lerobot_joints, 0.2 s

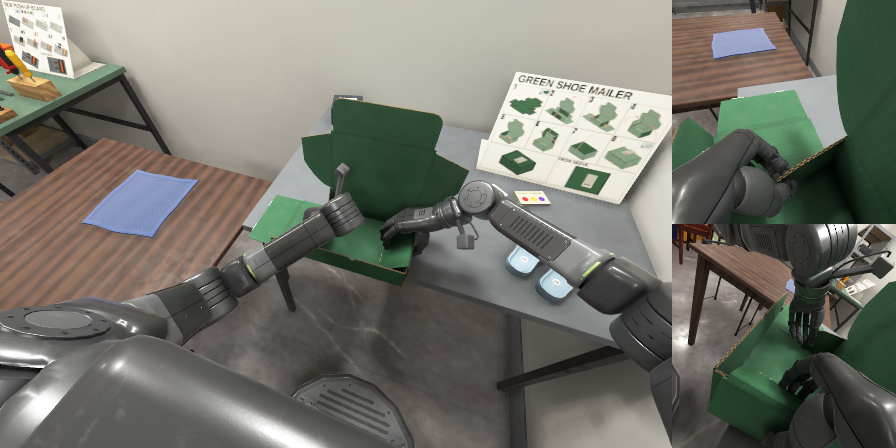R joints 66 21 -82 69 107 -56 -56, 471 7 52, -11 9 -99, -1 100 9, 51, tips 16 14 124, 22 79 125, 5 83 125, -12 80 121, -27 76 109. L joints 28 21 -40 98 -4 -104 141, 501 214 36, 54 -14 -83, 10 -97 23, 0, tips 19 -43 123, 20 -56 125, 5 -56 125, -12 -46 119, -28 -53 109. Torso joints 321. Base. Head 20 51. Camera 67 26 626, 58 22 -79, 35 -94 -1
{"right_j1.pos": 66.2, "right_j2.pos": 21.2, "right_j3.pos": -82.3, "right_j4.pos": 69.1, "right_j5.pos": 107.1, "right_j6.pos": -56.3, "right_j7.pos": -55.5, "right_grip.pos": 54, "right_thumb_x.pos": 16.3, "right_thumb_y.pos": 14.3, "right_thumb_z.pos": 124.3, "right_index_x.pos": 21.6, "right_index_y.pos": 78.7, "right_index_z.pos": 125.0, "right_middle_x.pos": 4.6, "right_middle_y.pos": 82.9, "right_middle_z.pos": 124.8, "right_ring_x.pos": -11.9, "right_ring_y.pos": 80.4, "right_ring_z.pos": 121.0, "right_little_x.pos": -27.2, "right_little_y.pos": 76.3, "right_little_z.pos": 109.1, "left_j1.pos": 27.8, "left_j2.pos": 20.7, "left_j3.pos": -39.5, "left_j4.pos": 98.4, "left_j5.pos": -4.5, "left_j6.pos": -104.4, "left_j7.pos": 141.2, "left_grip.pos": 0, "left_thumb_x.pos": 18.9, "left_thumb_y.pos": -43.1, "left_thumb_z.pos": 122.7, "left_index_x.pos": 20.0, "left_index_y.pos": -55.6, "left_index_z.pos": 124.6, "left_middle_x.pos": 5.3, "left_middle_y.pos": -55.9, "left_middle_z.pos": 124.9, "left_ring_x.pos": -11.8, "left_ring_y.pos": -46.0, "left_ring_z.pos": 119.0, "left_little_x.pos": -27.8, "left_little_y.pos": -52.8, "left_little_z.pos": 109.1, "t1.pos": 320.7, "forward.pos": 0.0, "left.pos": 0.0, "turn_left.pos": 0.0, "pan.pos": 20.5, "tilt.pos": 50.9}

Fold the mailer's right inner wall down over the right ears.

{"right_j1.pos": 65.7, "right_j2.pos": 19.6, "right_j3.pos": -84.3, "right_j4.pos": 66.6, "right_j5.pos": 105.4, "right_j6.pos": -56.7, "right_j7.pos": -54.9, "right_grip.pos": 39, "right_thumb_x.pos": 15.2, "right_thumb_y.pos": 24.5, "right_thumb_z.pos": 123.8, "right_index_x.pos": 20.8, "right_index_y.pos": 75.7, "right_index_z.pos": 125.5, "right_middle_x.pos": 4.2, "right_middle_y.pos": 78.9, "right_middle_z.pos": 125.1, "right_ring_x.pos": -12.0, "right_ring_y.pos": 79.2, "right_ring_z.pos": 121.1, "right_little_x.pos": -27.1, "right_little_y.pos": 76.9, "right_little_z.pos": 109.2, "left_j1.pos": 27.4, "left_j2.pos": 20.6, "left_j3.pos": -39.5, "left_j4.pos": 97.4, "left_j5.pos": -3.9, "left_j6.pos": -103.5, "left_j7.pos": 141.3, "left_grip.pos": 0, "left_thumb_x.pos": 21.2, "left_thumb_y.pos": -79.9, "left_thumb_z.pos": 99.8, "left_index_x.pos": 19.6, "left_index_y.pos": -33.7, "left_index_z.pos": 113.8, "left_middle_x.pos": 5.2, "left_middle_y.pos": -43.4, "left_middle_z.pos": 118.8, "left_ring_x.pos": -12.1, "left_ring_y.pos": -46.2, "left_ring_z.pos": 119.0, "left_little_x.pos": -27.7, "left_little_y.pos": -52.8, "left_little_z.pos": 109.1, "t1.pos": 319.4, "forward.pos": 0.1, "left.pos": 0.0, "turn_left.pos": 0.0, "pan.pos": 20.6, "tilt.pos": 50.8}
